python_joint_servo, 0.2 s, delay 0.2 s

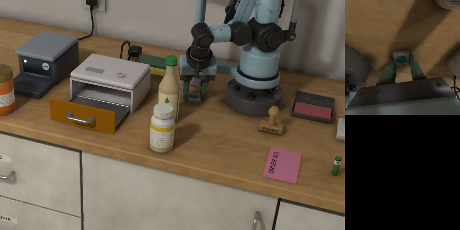R joints 53 1 163 -18 96 104, 42 -163 19, -31 -10 -95, 38 -93 -2, 39. Camera 1381 139 760, -83 -22 -51, -30 95 7
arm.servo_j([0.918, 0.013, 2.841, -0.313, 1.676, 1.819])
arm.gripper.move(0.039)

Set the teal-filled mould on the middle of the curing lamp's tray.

arm.servo_j([0.874, -0.238, 2.574, -0.310, 1.686, 1.852])
arm.gripper.move(0.034)
